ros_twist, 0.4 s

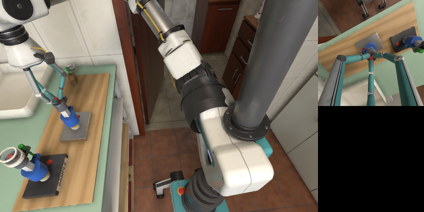R 529 -246 1058, 2 1 -100, 85 53 2, 7, tips 0 -9 199, 9 5 199, -9 5 199. Base. Camera 236 169 1458, -7 -64 -77, -99 13 -1

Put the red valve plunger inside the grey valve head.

twist: {linear: {x: 0.002, y: 0.000, z: -0.003}, angular: {x: 0.00, y: 0.00, z: 0.00}}
gripper: {position: 0.000}
thumb: {thumb_x: 0.000, thumb_y: -0.028, thumb_z: 0.010}
index: {index_x: 0.049, index_y: 0.025, index_z: 0.021}
middle: {middle_x: -0.047, middle_y: 0.021, middle_z: 0.020}
cmd_vel: {linear: {x: 0.000, y: 0.000}, angular: {z: 0.000}}
